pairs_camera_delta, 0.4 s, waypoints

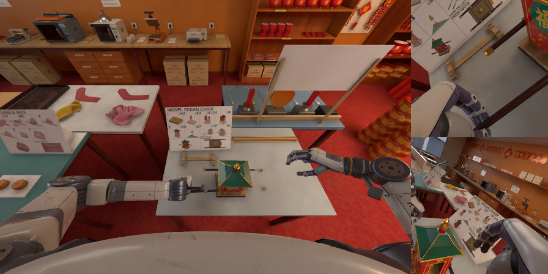R 352 119 538, -47 47 75, -65 -76 7, 44, tips 14 18 124, 24 76 125, 6 76 125, -10 40 66, -22 39 59. L -88 279 712, 0 77 63, -1 63 -77, 7, tips 15 -34 124, 23 -57 125, 6 -57 125, -10 -43 56, -22 -42 51. Base. Head 0 51. Camera 1612, 0 -63 -78

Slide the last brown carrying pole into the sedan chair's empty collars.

R: position x=+0 y=+0 z=+1 rotation rx=-0.2 ry=+0.1 rz=-0.2 grip=+1 thumb thumb_x=+0 thumb_y=+0 thumb_z=+0 index index_x=+0 index_y=+1 index_z=+0 middle middle_x=+0 middle_y=+0 middle_z=+0 ring ring_x=+0 ring_y=+0 ring_z=-1 little little_x=+0 little_y=+0 little_z=-1 | L: position x=+10 y=+0 z=+0 rotation rx=+0.0 ry=+1.3 rz=+1.2 grip=-7 thumb thumb_x=+1 thumb_y=-10 thumb_z=-4 index index_x=+0 index_y=+4 index_z=-2 middle middle_x=-1 middle_y=+5 middle_z=-2 ring ring_x=+0 ring_y=+0 ring_z=+0 little little_x=+0 little_y=+0 little_z=+0 | base forward=+0 left=-1 turn_left=+0.0
